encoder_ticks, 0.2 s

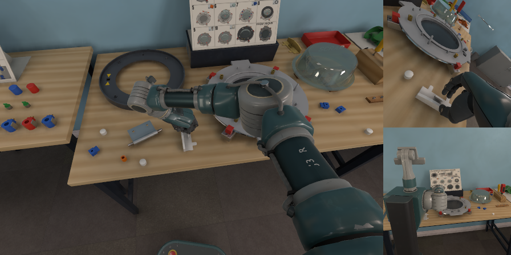R joints 78 -7 -106 68 67 -106 153, 515 90 862, 0 -2 -100, 26 -97 2, 21, tips 15 29 124, 24 65 125, 7 65 125, -10 40 66, -21 39 59. Torso joints 731. Base. Camera 126 9 1441, 56 7 -82, 13 -99 0
2937,1964,839,2819,2813,839,3791,21,15,29,124,24,65,125,7,65,125,-10,40,66,-21,39,59,731,0,0,2048

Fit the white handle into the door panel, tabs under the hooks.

2889,1950,864,2786,2753,834,3770,21,15,29,124,24,65,126,7,65,125,-10,40,67,-21,39,59,731,0,0,2048
